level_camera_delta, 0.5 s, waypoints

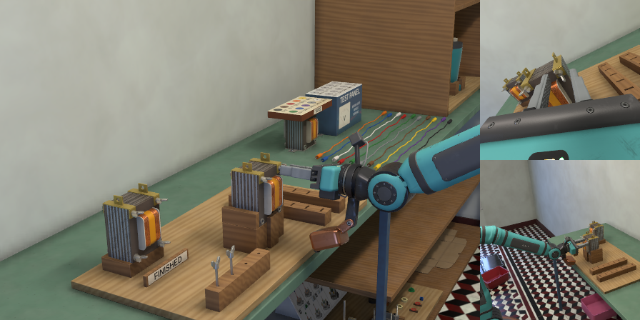R 94 471 1356, -86 0 52, 50 26 83, 34. Base. Camera 653, -1 31 95, 100 3 0

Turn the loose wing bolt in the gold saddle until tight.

R500499500500500500495 B501500500
